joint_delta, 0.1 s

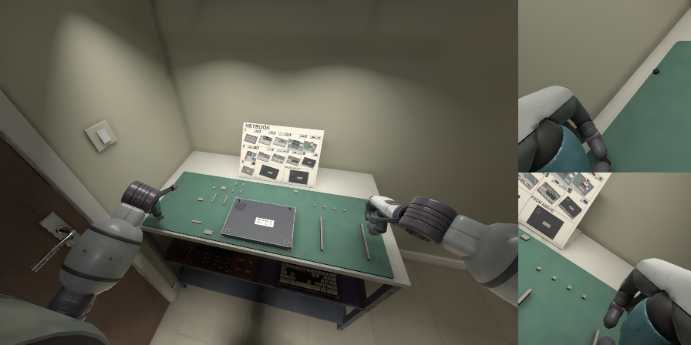R joints 57 67 -66 124 31 -64 65, 596 -279 143, 7 0 -100, 100 0 7, 4, tips 24 41 133, 26 76 135, 9 54 93. L joints 4 35 11 116 4 -94 64, 508 549 63, 3 -2 -100, -45 -89 0, 0, tips 24 -44 133, 27 -71 136, 9 -55 81. Torso joints 554. Base. Head 13 41. Camera 131 19 722, 74 17 -65, 22 -98 0

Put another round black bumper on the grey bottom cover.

R500500500500500500500501t500499500i500499500m500500499 L488512463551536523445500t501495498i501505498m500500499 B500500500 E500500
